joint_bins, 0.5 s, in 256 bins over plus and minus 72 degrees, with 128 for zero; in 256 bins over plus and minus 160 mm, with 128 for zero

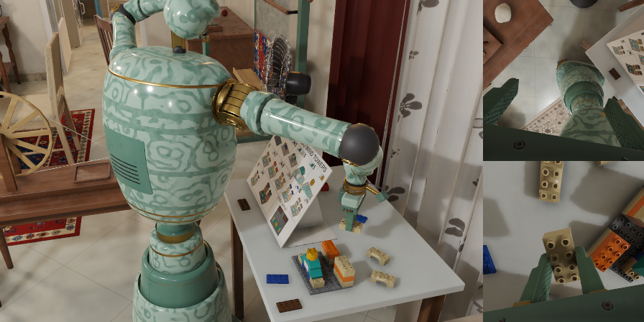R joints 52 91 -83 115 -126 65 89, 316 -466 100, 0 -1 -100, -97 -23 0, 30. L joints 130 55 -84 124 -105 133 -154, 351 223 485, 1 2 -100, 1 -100 -2, 110. Torso joints 334. Base. Camera -724 -940 932, 66 58 -49, 65 -76 -1

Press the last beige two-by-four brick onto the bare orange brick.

120 140 119 145 118 113 216 48 128 128 128 128 128 128 128 255 128 128 128 128
